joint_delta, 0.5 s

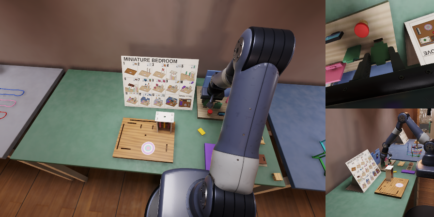R joints 6 51 89 3 25 -8, 572 -45 87, 25 0 -97, 0 100 0, 39. Torso joints 573. Base. Head 5 55. Camera 13 160 787, 57 5 -82, 10 -100 0

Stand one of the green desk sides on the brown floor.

R477454510465531592462 B500500500
